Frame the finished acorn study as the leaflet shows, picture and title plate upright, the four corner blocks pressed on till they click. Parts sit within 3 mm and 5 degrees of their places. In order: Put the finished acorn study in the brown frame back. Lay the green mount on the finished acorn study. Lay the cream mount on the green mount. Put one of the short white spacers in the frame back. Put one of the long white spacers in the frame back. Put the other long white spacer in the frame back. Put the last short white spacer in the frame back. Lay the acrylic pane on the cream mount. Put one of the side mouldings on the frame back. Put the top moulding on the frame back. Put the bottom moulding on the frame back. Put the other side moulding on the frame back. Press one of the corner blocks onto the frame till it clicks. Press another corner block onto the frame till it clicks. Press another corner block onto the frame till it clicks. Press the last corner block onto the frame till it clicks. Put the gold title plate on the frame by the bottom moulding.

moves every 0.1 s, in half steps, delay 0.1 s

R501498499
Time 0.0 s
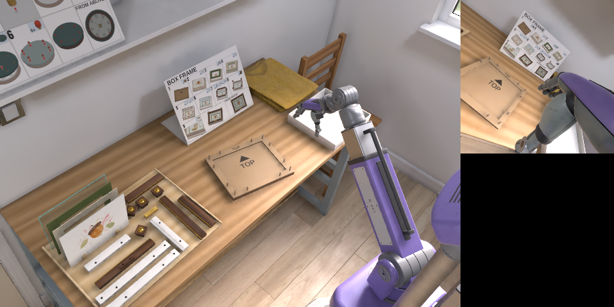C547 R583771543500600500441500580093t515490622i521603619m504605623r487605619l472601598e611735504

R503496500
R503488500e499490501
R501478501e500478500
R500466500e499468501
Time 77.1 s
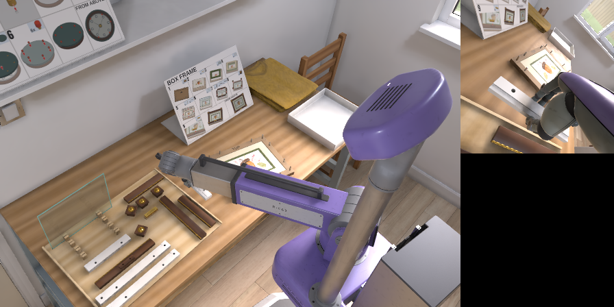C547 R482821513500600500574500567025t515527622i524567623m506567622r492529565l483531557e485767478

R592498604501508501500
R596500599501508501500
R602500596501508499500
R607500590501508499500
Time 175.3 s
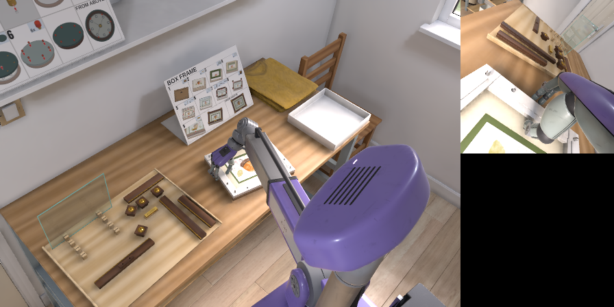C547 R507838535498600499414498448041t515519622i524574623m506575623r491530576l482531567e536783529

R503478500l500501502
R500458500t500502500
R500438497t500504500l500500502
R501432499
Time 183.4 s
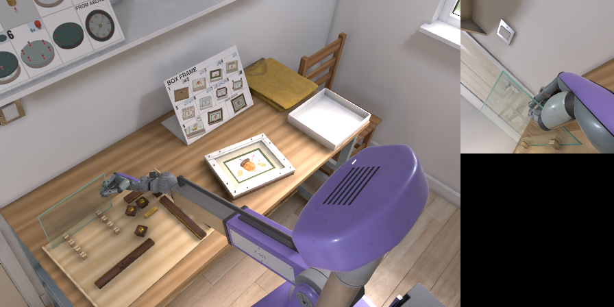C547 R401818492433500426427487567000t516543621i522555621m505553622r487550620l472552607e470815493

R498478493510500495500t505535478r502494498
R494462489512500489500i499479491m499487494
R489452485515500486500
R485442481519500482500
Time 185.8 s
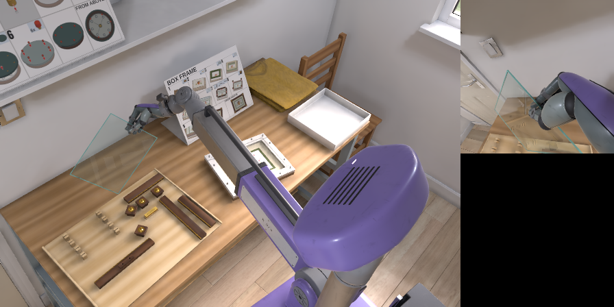C547 R428765522443556441436514575000t516543622i520555621m505551622r488546618l472550606e488738509

R593512570481520483500
R596514567481522483500
R599514564479522484500i498480491
R600512559479520484500
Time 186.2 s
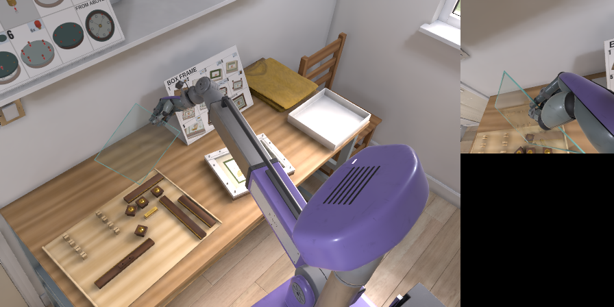C547 R446768537440555442450532581000t516543622i522555621m505552622r488548619l472550606e502736520

R604512558479520484500
R606512552478522486500i499478490
R608512548478522486500
R609514543477520487500
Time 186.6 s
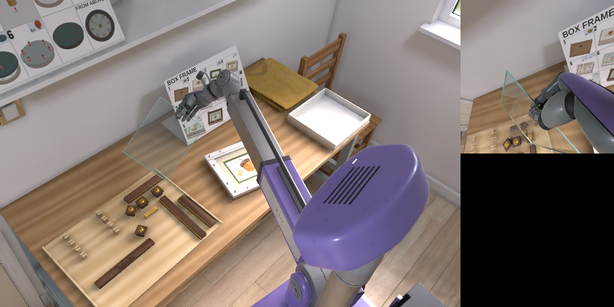C547 R467771549437552443467549581000t516543622i521555621m505551622r488547618l472550606e517736529

R611514540477520487500
R613514536477520487500i498479491r500498499
R612512533475522489500
R614514529475522489500
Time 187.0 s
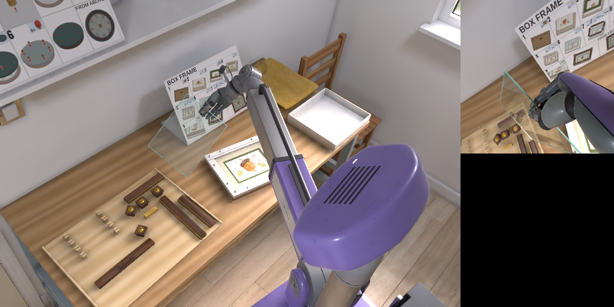C547 R490774557433549444484564575000t516543622i521555621m505552622r488547619l472550606e534736538

R615514525475522489500
R614514519474520490500
R616514515474520493500
R615516512474522493500
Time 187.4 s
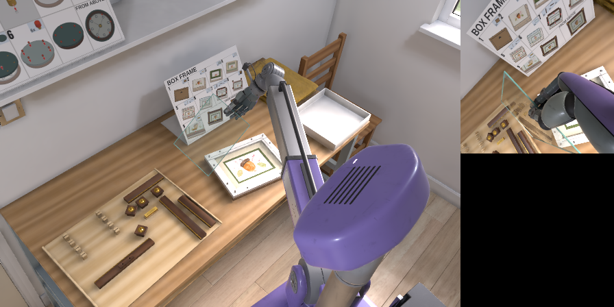C547 R513777563428544447500577564000t516543622i521555621m505552622r488547619l472550606e552737544

R618516509473522492500
R616514505473522492500
R618514500473522494500
R610518496474520496500
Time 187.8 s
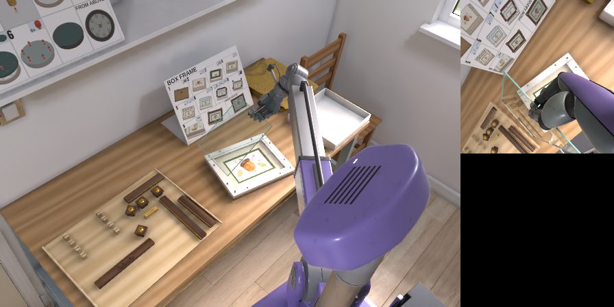C547 R536781565422538451514587547000t516542622i521555621m505552622r488547619l472550606e571739548

R599524494476518497500
R569530495483514498500
R535536497491506498500t503536477m500491496
R510528498
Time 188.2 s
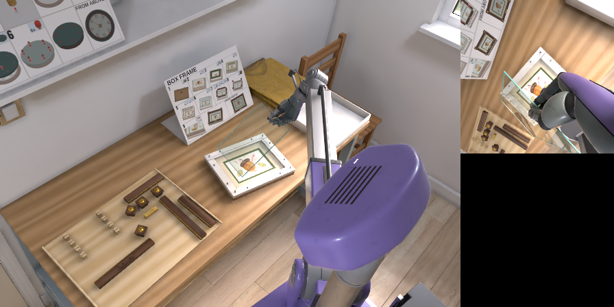C547 R554787565417533456520593531000t516542622i521555621m505552622r488547619l472550606e589744550

R500514497
hold
hold
R500496500499500501500
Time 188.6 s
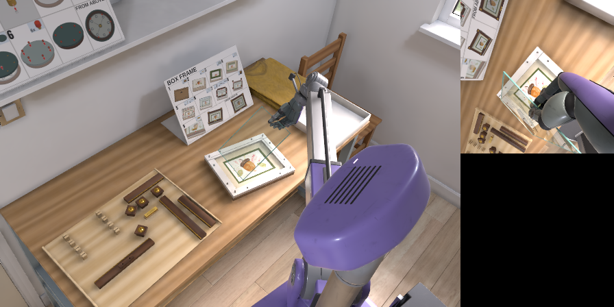C547 R554790565417534455521593531000t516542622i521554621m504552623r488548619l472550606e590748550

hold
hold
R500498497
hold
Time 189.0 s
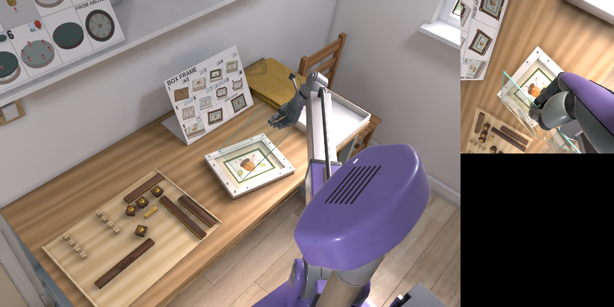C547 R554790565417533455520593531000t516542622i521554621m504552623r488548619l472550606e590748551

R498498496
R498498496
R498498496
hold
hold
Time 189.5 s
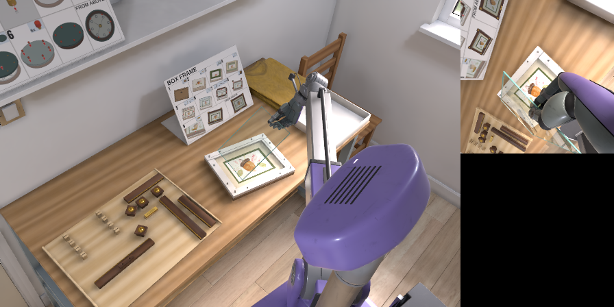C547 R554790565417533455520593531000t516542622i521554621m504552623r488548619l472550606e589748550

hold
R497516497504500504500
R494534495507500507500
R493546493509500508500
R493548493509500508500t502536477
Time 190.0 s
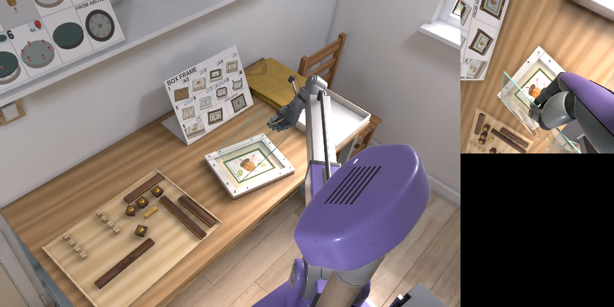C547 R553793564416532456518593533000t516542622i521554621m504552623r488548619l472550606e590752549

R493542493506500505500
R493530493503500503500
R496514496
hold
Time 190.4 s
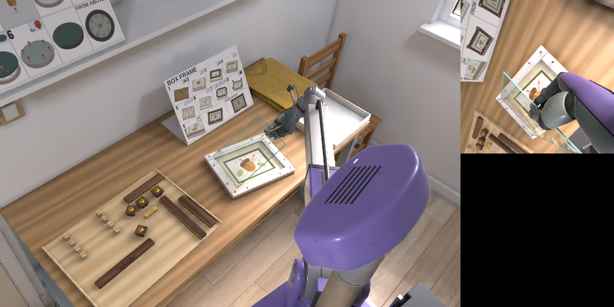C547 R552802564415531457515592537000t515542622i521554621m504552623r487548619l472550606e589760546

hold
hold
R500498497
R498498496
R497500495
